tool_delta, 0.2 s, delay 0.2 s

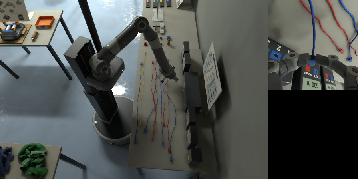R 225 1423 972, 28 90 34, -68 -7 73, 7, tips 0 -17 159, 30 126 155, 0 13 160, -30 126 156. Base. Camera 1507, -7 86 51, 100 8 0

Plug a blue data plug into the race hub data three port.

R519483491518498529493t500519487i500500500m500472480r500499501 B500500500
